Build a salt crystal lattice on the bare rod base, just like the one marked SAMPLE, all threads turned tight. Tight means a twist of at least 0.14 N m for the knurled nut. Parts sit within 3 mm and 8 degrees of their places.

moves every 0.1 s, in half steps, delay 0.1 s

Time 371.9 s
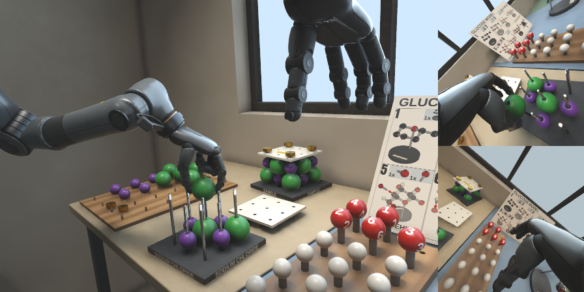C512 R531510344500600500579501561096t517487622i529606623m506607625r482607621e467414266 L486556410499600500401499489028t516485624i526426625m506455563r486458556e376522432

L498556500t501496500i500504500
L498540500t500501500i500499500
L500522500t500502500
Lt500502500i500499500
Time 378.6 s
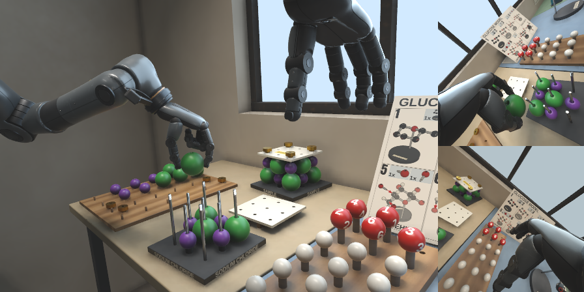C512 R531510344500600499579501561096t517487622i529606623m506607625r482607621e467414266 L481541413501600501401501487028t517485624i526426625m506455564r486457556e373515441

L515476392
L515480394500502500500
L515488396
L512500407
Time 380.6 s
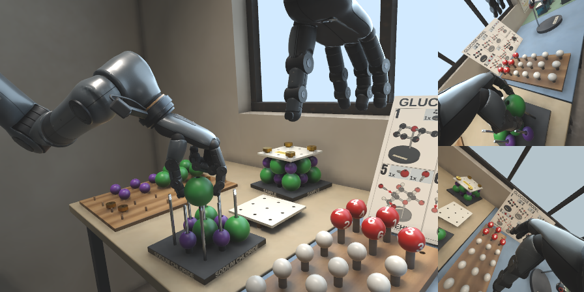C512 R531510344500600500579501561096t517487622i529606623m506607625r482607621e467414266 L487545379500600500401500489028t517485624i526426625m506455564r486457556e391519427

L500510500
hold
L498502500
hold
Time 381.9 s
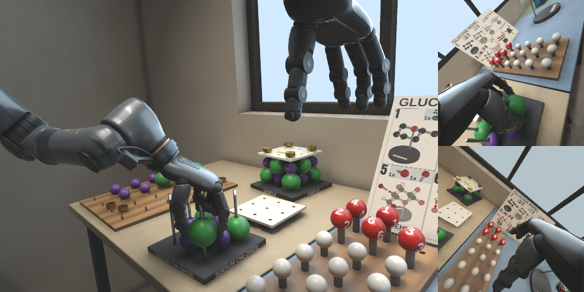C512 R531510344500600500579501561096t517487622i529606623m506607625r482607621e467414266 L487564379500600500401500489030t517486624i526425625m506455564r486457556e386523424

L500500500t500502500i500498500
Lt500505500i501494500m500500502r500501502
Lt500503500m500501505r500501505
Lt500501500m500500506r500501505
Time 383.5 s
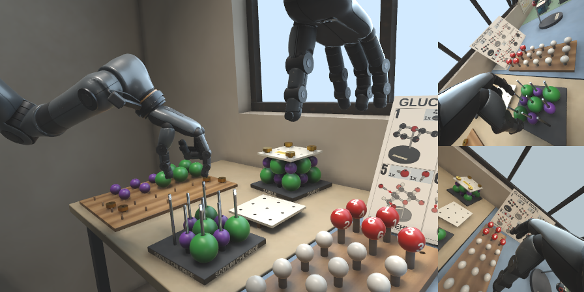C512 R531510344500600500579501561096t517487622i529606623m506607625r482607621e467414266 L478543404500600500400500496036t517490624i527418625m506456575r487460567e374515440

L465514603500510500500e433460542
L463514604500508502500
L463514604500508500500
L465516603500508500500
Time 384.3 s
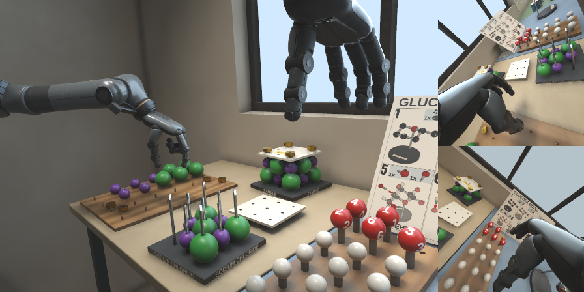C512 R531510344500600500579500561096t517487622i529606623m506607625r482607621e467414266 L462549449500600500401500511036t517490624i527418625m506456575r487460567e349498454

L463514604500508500500
L463514606500508500500
L465516601500508500500
L468524595502508500500
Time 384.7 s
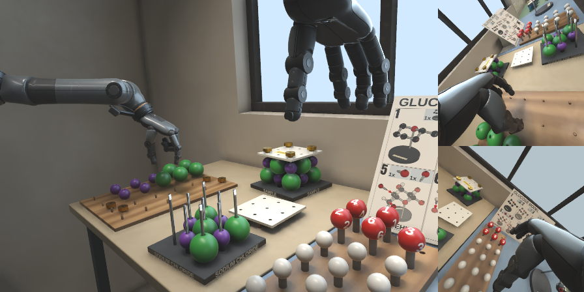C512 R531510344500600500579500561096t517487622i529606623m506607625r482607621e467414266 L454552471500600499402500517036t517490624i527418625m506456575r487460567e345492456

L471534581502508502500
L481540552500506502500
L492540523
L498526504
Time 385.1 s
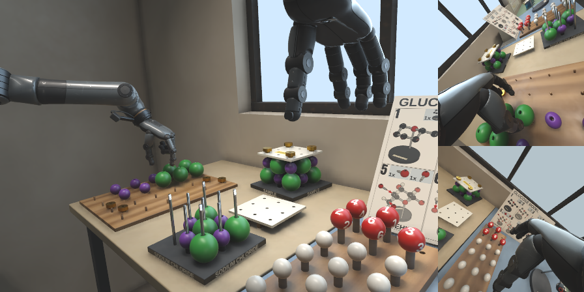C512 R531510344500600500579500561096t517487622i529606623m506607625r482607621e467414266 L448559488500600499403500523036t517490624i527418625m506456575r487460567e348492457

L498508500
hold
L500500500
L500504500
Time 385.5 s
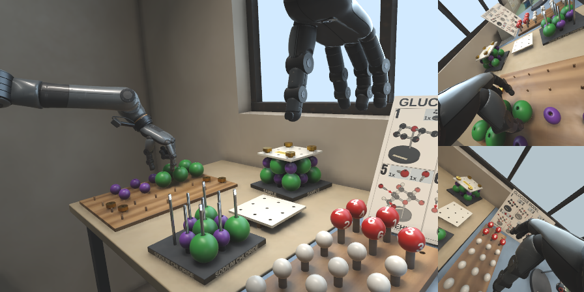C512 R531510344500600500579500561096t517487622i529606623m506607625r482607621e467414266 L448562488499600500403500523036t517490624i527418625m506456575r487460567e349494456

L500518500
L500534500502500498500t500499500i500502500
L500542500t500496500i500504500
L498540500i500504500
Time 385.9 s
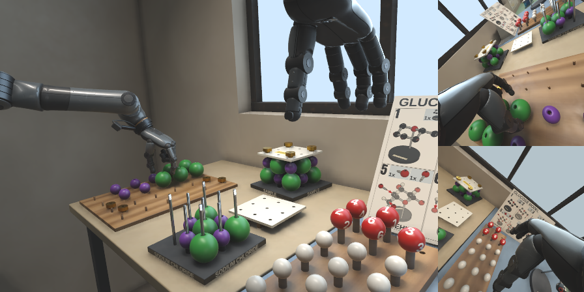C512 R531510344500600500579501561096t517487622i529606623m506607625r482607621e467414266 L448566489500600500403500523036t517490624i527418625m506456575r487460567e350495456

L500526500i500505500
Lt500497500i500505500
Lt500502500i499506500
Lt500498499i500504499
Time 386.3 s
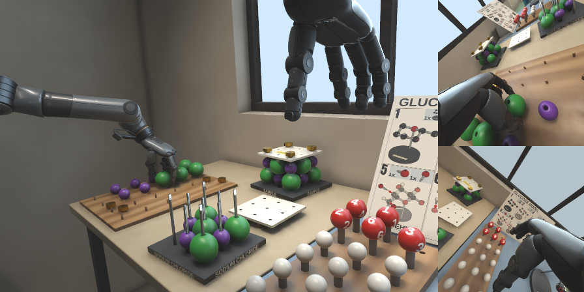C512 R531510344500600500579501561096t517487622i529606623m506607625r482607621e467414266 L448572489500600500403500523030t517487624i526423625m506456575r487460567e351498455

Lt501491499i500508498m500500498r500500498
Lt501483498i499512497m500500497r500500497
L498496500t501483498i499513497r500500497
L500482498t502482498i499515497m500500497r500500497
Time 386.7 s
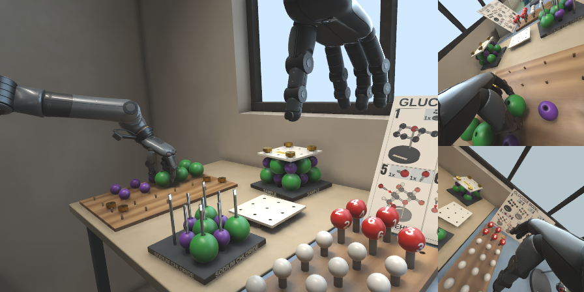C512 R531510344500600500579501561096t517487622i529606623m506607625r482607621e467414266 L448572489500600500403500523029t516486623i526426625m506456573r487460565e351498455

L501464494m500500497r500500497
L506450473500498500500m500500497r500500497
L511446447500494500500m500500497r500500497
L517456420498492500500
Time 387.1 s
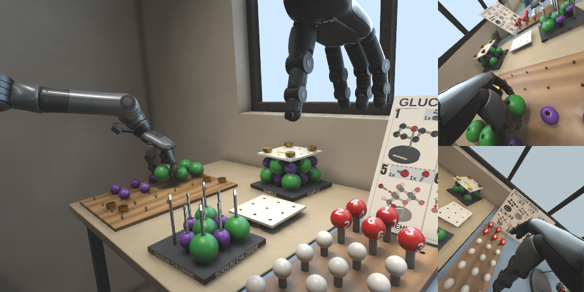C512 R531510344500600499579501561096t517487622i529606623m506607625r482607621e467414266 L448565486500600500403500522028t516485624i526425625m506456569r487460561e348495455

L522466406498490500500i499516497m500500497r500499497
L523474400500490500500
L525474399500490500500m500500497
L523474400498490500500r500499499
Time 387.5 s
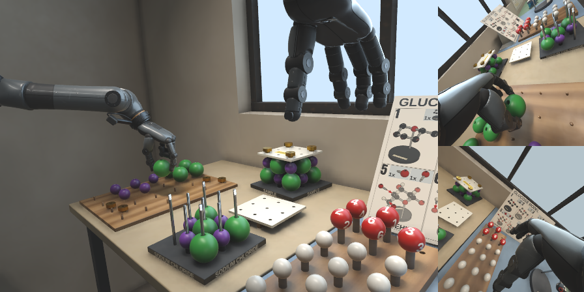C512 R531510344500600500579501561096t517487622i529606623m506607625r482607621e467414266 L453557468500600501401500516028t516485624i526425625m506456566r487459558e343494455

L523474400498490500500
L523476400498490500500
L525474399500490500500
L523474398500490500500
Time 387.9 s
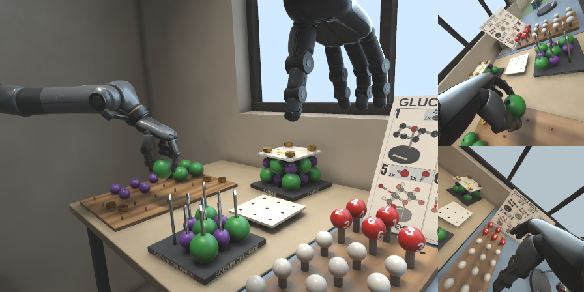C512 R531510344500600499579501561096t517487622i529606623m506607625r482607621e467414266 L458552446500600500400500508028t516485624i526425625m506456564r487458557e344500452

L523474400500490500500
L523474400500490502500
L523474400500490502500
L525474399500490500500
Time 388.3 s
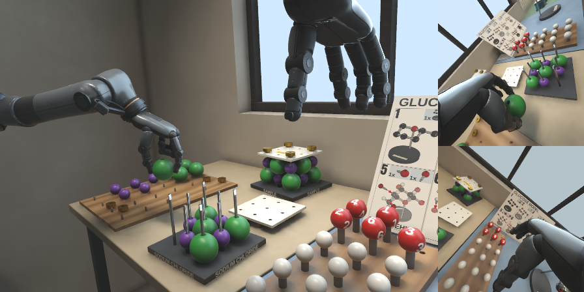C512 R531510344500600499579501561096t517487622i529606623m506607625r482607621e467414266 L463546425500600500400500500028t516485624i526425625m506456564r487458557e352509447

L523474400498490500500e564530472
L522474404500490500500t504484498m500499499r500499499
L520478412500492500500
L515496438
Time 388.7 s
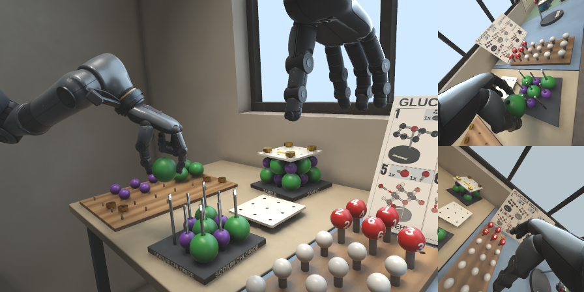C512 R531510344500600499579500561096t517487622i529606623m506607625r482607621e467414266 L468540403500600500400500491028t516485624i526425625m506456564r486458557e366516441

L507514465500498500500
L503514486500498500500
hold
hold
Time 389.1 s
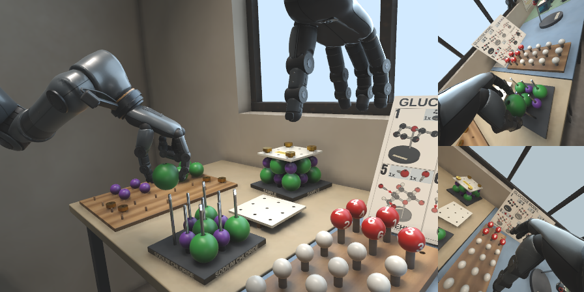C512 R531510344500600500579501561096t517487622i529606623m506607625r482607621e467414266 L470541394500600500401500489028t517485624i526425625m506455563r486457556e372519437

hold
hold
L500502502
L502506504
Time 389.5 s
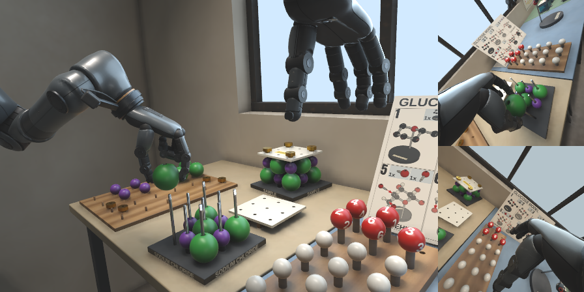C512 R531510344500600500579501561096t517487622i529606623m506607625r482607621e467414266 L470541394500600500401500489028t517485624i526425625m506455563r486457556e372519436

L504508504
L504508502
L502508500
L500510500
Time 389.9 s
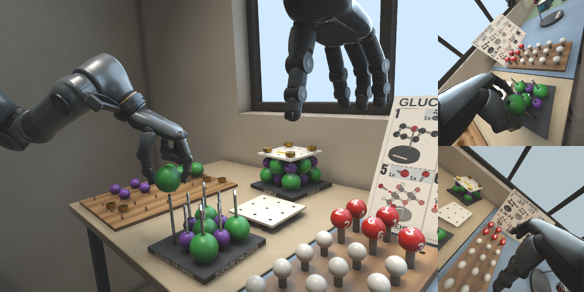C512 R531510344500600500579501561096t517487622i529606623m506607625r482607621e467414266 L471543395500600500401500489028t517485624i526425625m506455563r486457556e372519436

L498510500
L498512500
L500512500
L500510500
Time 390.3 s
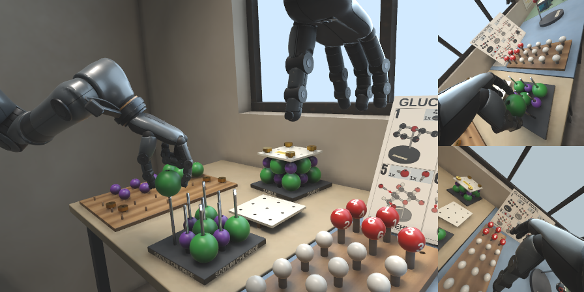C512 R531510344500600500579500561096t517487622i529606623m506607625r482607621e467414266 L471545395500600500401500489028t517485624i526426625m506455563r486457556e371519436

L500506500
hold
hold
hold
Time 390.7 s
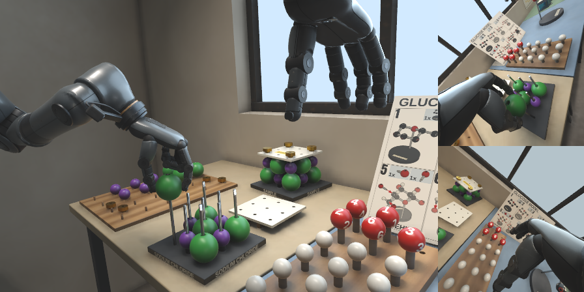C512 R531510344500600500579500561096t517487622i529606623m506607625r482607621e467414266 L471547395500600500401500489028t517485624i526426625m506455563r486457556e371520436

L500520500
L500542500
L500562500
L500570500t501487499i499512498
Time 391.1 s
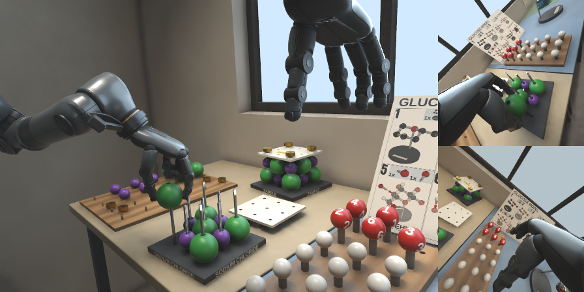C512 R531510344500600500579500561096t517487622i529606623m506607625r482607621e467414266 L471553394500600500401500489029t517486624i526426625m506455563r486457556e369520435

L500564500t500496500i500504500
L500550500t500501500i500499500e490504497
L498528502i500499500
Lt500501500i500498500
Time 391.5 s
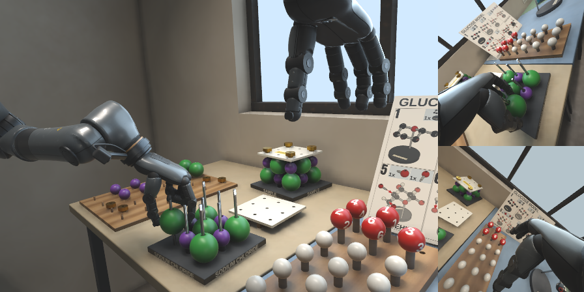C512 R531510344500600500579500561096t517487622i529606623m506607625r482607621e467414266 L471565395500600500401500489031t517487624i526424625m506455563r486457556e367522433

L500500500t500502500i500498500
Lt500505500i500494500m500500502r500501502
Lt500503500m500500503r500501505
Lt500501500m500501506r500501506
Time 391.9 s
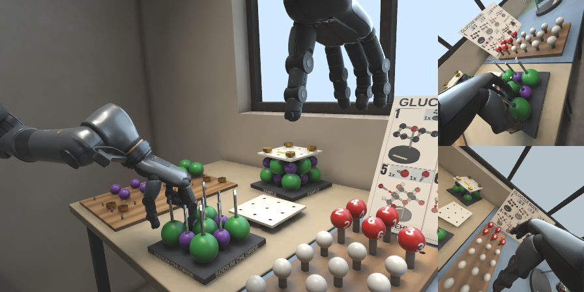C512 R531510344500600500579500561096t517487622i529606623m506607625r482607621e467414266 L471566395500600500401500489036t517490624i527420625m506455564r486458557e366522433

Lt500499500i500499500m500501510r500501505
Lm500500507r500501505
L502498502m500500507r500501504
Lm500499508r500500502
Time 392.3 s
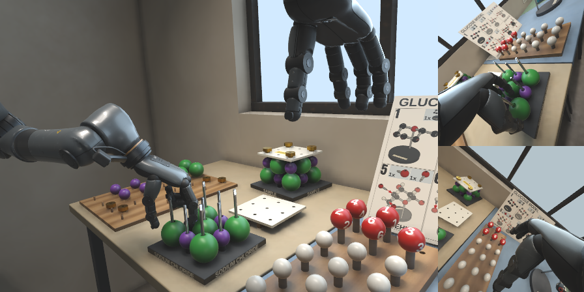C512 R531510344500600500579500561096t517487622i529606623m506607625r482607621e467414266 L471565394500600500401500489036t517490624i527418625m506456573r487459564e366522433

Lr500500502
Lr500500502
Lr500501502
Lm500500499r500500502
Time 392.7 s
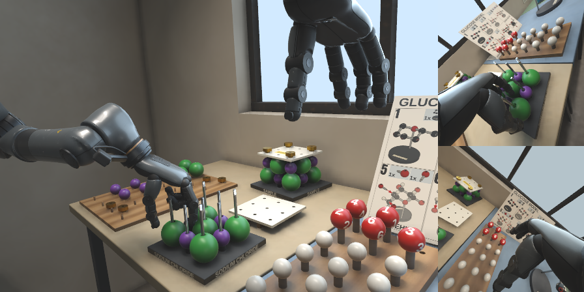C512 R531510344500600500579500561096t517487622i529606623m506607625r482607621e467414266 L471565395500600500401500489037t517490624i527418625m506455581r487460567e366522433

L500490502m500500498
L500472502
L498446504
L495422512
L487418531m500501497r500500499
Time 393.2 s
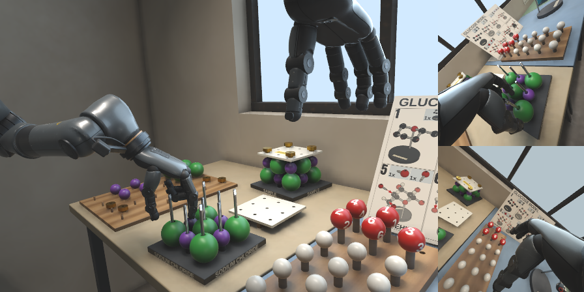C512 R531510344500600500579501561096t517487622i529606623m506607625r482607621e467414266 L471559395500600500401500489037t517490624i527418625m506455579r487460568e367521434

L475428554500496500500
L465454577500490500500t500496500i500505500m500501497
L460488590500484500500t500490500i499510500
L458512594500480500500t500498500i500503500m500500499r500500499e432476522
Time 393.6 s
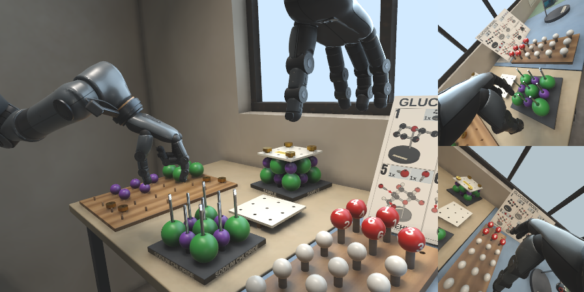C512 R531510344500600500579501561096t517487622i529606623m506607625r482607621e467414266 L466545406501600500401501485035t517489624i527419625m506456576r487460567e362517440

L458524596500482502500t500492499i499508499m500500497r500500498e429472518
L458528596500484502500t500499500i500503500m500499500r500501500e433472512
L458530596500484500500t500497500m500500501r500500501
L458530596500486500500t500497500i500503500m500500501r500500501
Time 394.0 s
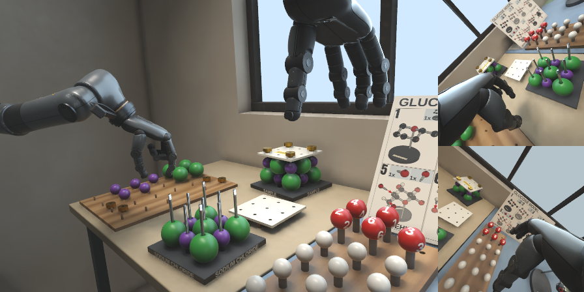C512 R531510344500600500579500561096t517487622i529606623m506607625r482607621e467414266 L457549426500600500404500472023t517482624i526428625m506456574r487460566e347511444

L458530594500486500500t500498500i500499500
L458530594500484500500i500499500
L458530596502484500500
L458528596502486500500
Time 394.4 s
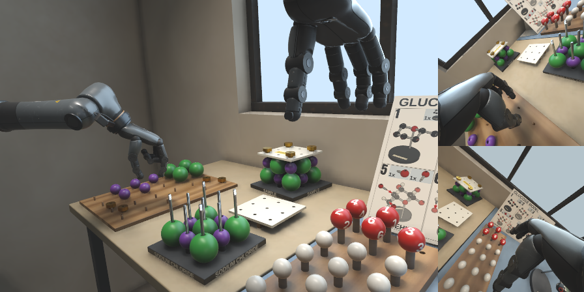C512 R531510344500600500579501561096t517487622i529606623m506607625r482607621e467414266 L448555447500600499407500462021t517480624i526428625m506456575r487460567e335505445

L458528594500486500500
L458528592500486500500
L460528590500484500500e484480503
L468530571500488500500
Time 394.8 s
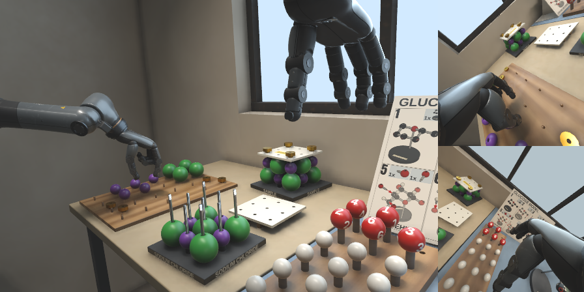C512 R531510344500600500579500561096t517487622i529606623m506607625r482607621e467414266 L439561467500600499412500453021t517480624i526428625m506456575r487460567e329500445

L482530544502494500500
L491526517
L496514504
L500502500
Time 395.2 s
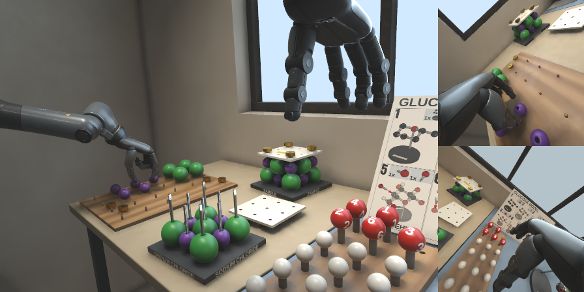C512 R531510344500600500579501561096t517487622i529606623m506607625r482607621e467414266 L434567478500600500415500448021t517480624i526428625m506456575r487460567e328500445

hold
hold
L500512502
L502526502500498500500t500497500i500504500
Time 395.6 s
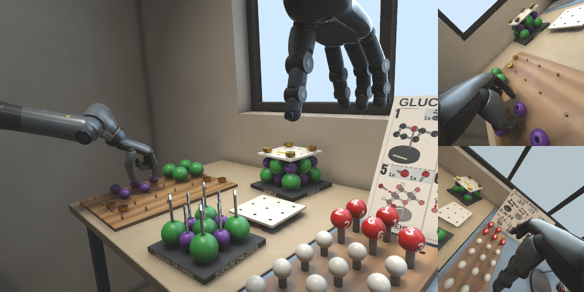C512 R531510344500600500579500561096t517487622i529606623m506607625r482607621e467414266 L434568478500600500415500448021t517480624i526428625m506456575r487460567e328500445

L502532500t500495500i500506500
L500528500t500495500i500506500
L500516500t500495500i500506500
Lt501497499i500504499
